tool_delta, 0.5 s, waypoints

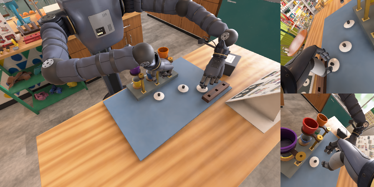R 46 435 436, -1 100 1, 70 0 71, 31, tips 15 22 124, 24 68 125, 6 68 125, -10 40 65, -21 39 59. L 287 524 466, 0 100 0, 53 0 85, 28, tips 15 -25 124, 24 -68 125, 6 -68 125, -10 -40 66, -21 -39 59. Base. Camera 589, -8 78 62, 99 10 0

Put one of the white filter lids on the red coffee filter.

R495496587500499495496t500504500i500500500m500500500r500500501l501499500 L500500500500500500499t500500500i500501500m500500500r500500500l500500500 B500500500
